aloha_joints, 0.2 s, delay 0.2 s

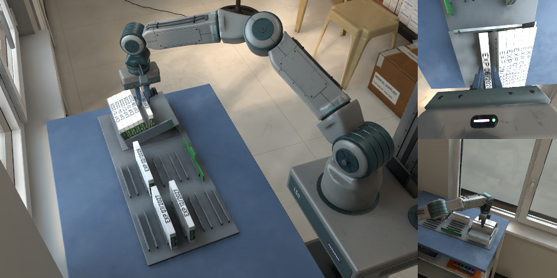R joints -108 -61 -124 62 -49 78 64, 503 -483 115, 0 -1 -100, 100 5 0, 15. Torso joints 524. Base. Camera 648 541 976, -23 -66 -71, -94 34 0
[-1.883, -1.061, -2.156, 1.081, -0.849, 1.368, 1.115, 0.13, 0.524, 0.000, 0.000, 0.000]

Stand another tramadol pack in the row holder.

[-1.884, -1.058, -2.153, 1.078, -0.847, 1.373, 1.114, 0.27, 0.524, 0.000, 0.000, 0.000]
